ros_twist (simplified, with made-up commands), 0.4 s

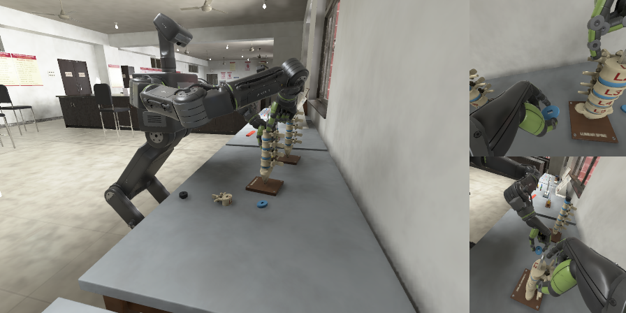R 496 -141 242, -36 8 -93, 19 98 1, 35, tips 15 12 124, 15 80 126, 7 44 67, -10 42 59, -22 40 53. L 473 -18 128, 10 -45 -89, -98 -20 0, 16, tips 15 -24 124, 15 -67 125, 7 -44 66, -10 -41 59, -21 -41 53. Base. Camera 565 -941 391, -24 92 -31, 97 25 -1

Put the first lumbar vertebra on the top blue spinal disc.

right_twist: {linear: {x: 0.026, y: -0.179, z: 0.039}, angular: {x: -0.02, y: 0.01, z: 0.35}}
right_gripper: {position: 0.034}
right_thumb: {thumb_x: 0.003, thumb_y: 0.004, thumb_z: 0.000}
right_index: {index_x: 0.000, index_y: 0.000, index_z: 0.000}
right_middle: {middle_x: 0.000, middle_y: -0.004, middle_z: 0.012}
right_ring: {ring_x: 0.000, ring_y: 0.000, ring_z: 0.010}
right_little: {little_x: 0.001, little_y: -0.003, little_z: 0.012}
left_twist: {linear: {x: 0.057, y: -0.042, z: 0.255}, angular: {x: -0.02, y: 0.00, z: -0.55}}
left_gripper: {position: 0.001}
left_thumb: {thumb_x: 0.000, thumb_y: 0.000, thumb_z: 0.000}
left_index: {index_x: 0.000, index_y: 0.000, index_z: 0.000}
left_middle: {middle_x: 0.000, middle_y: 0.000, middle_z: 0.000}
left_ring: {ring_x: 0.000, ring_y: 0.000, ring_z: 0.000}
left_little: {little_x: 0.000, little_y: 0.000, little_z: 0.000}
cmd_vel: {linear: {x: 0.000, y: 0.000}, angular: {z: 0.000}}
